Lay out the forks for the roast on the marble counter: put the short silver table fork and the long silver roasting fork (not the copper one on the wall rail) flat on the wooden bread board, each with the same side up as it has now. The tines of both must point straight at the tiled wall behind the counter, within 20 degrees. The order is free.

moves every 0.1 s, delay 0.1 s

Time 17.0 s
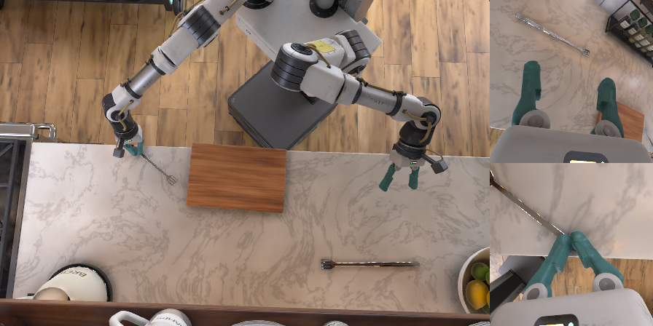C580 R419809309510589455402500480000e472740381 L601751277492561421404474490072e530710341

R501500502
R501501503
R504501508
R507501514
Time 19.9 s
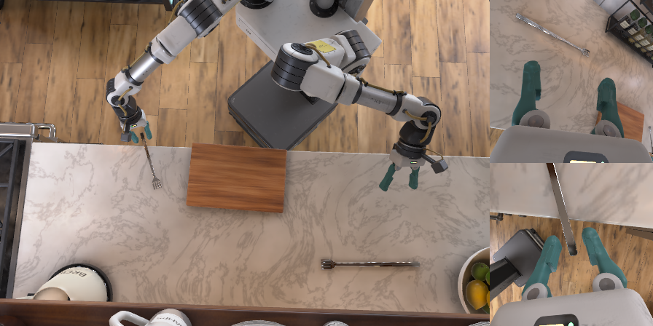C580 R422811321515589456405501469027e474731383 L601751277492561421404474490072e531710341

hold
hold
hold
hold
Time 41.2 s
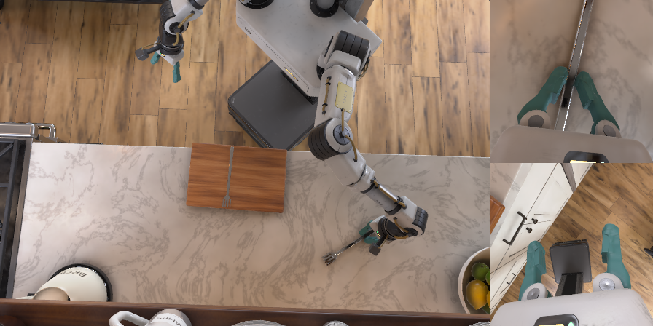C580 R444774363474591469423500564072e520691413 L596809247464591479449500586011e556740306

L479467511500494500500
L466465518500488500500
L454469523500485501500
L449476525500484501500
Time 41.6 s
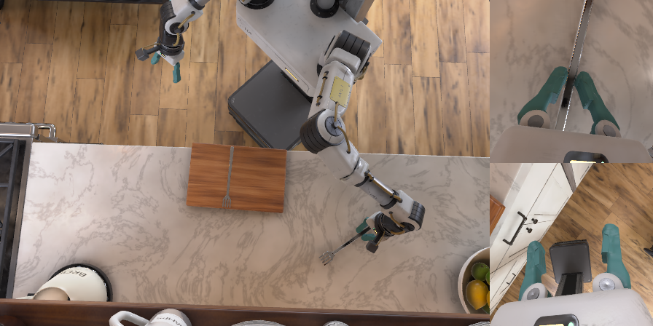C580 R444774363473591469423500564072e520691413 L590800250466591476442500582011e548733311

L447483526501485500500
L446488527501484500500e454488549
L445491528501484500500e457493553
L445494528500484500500e462497556
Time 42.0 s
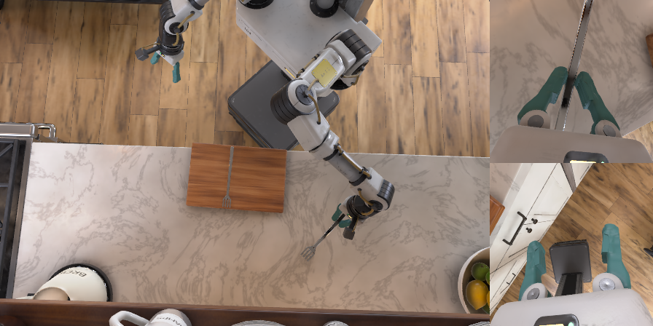C580 R444774363474591469423500564072e520691413 L570792259472591469427500568011e529725328

L445495527500485500500e467499558
L445497528500484500500
L446499527500484500500
L446500527500484500500
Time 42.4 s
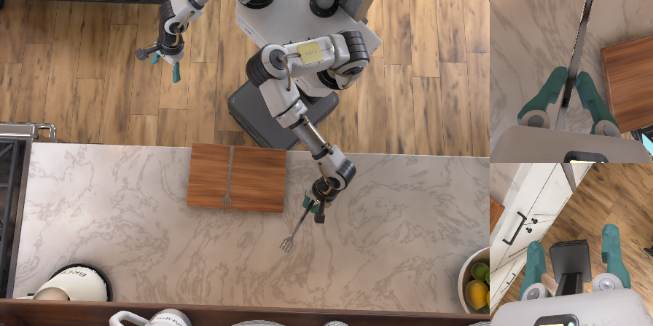C580 R444774363474591469423500564072e520691413 L549791269479591464414500551011e516724350

L446502527500485501500
L445503528500485501500
L447506527500485501500
L447509527500484500500e496525545
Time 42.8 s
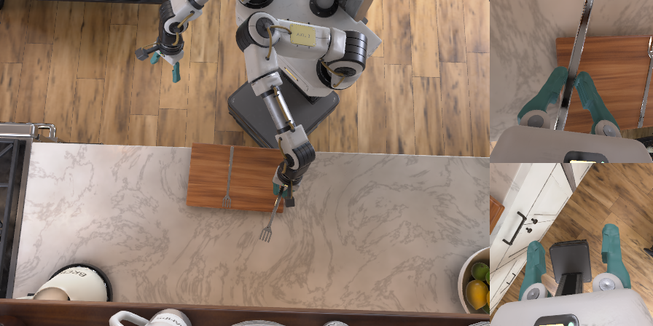C580 R444774363474591469423500564072e520691413 L528791278486591460405500532010e510728372

L453512524500485500500
L460515521500487500500
L473516514501490501500
L485516508501493501500
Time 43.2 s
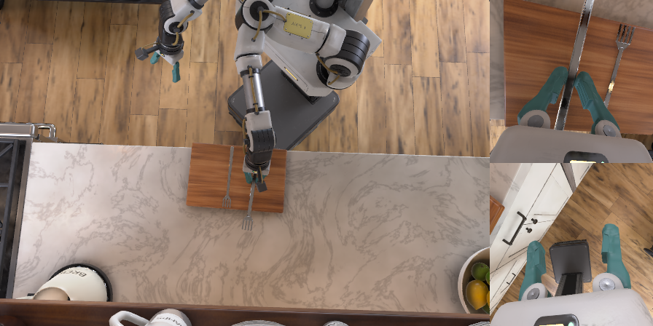C580 R444774364474591469423500564072e520691413 L510795286494591458401500515010e509737387

L494510503
hold
hold
hold
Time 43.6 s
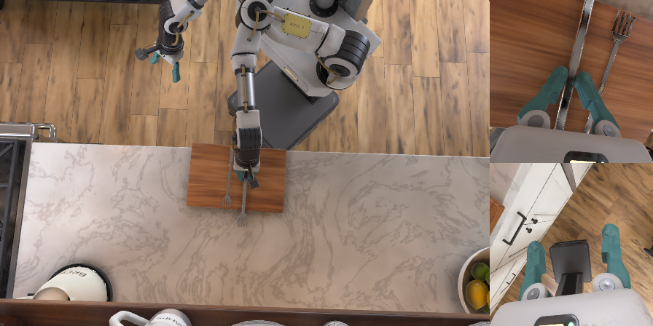C580 R444774364474591469423500564072e520691413 L504800289497591459400499507010e508740388

hold
hold
hold
L501499500
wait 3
L502500501
L502503501
L502505502499501500500
L502505502
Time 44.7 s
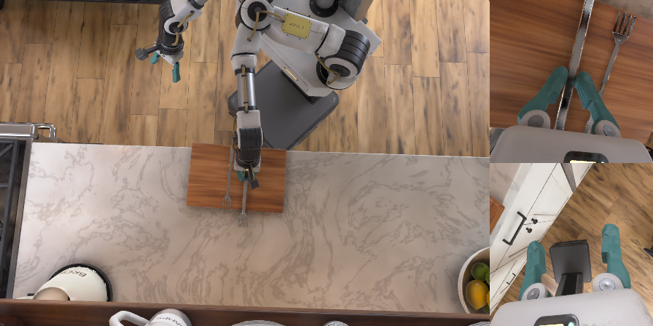C580 R444774364474591469423500564072e520691413 L505801289497591459400499507010e508740388

L502505502500501500500
L502505501
L502505500
L501505500
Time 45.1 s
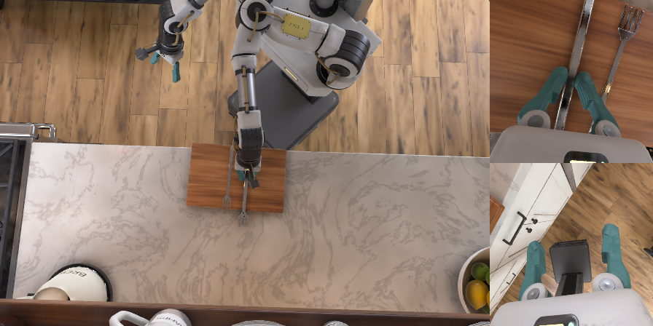C580 R444774364474591469423500564072e520691413 L505803289496591458400500508010e508741388

L501499501
hold
hold
hold
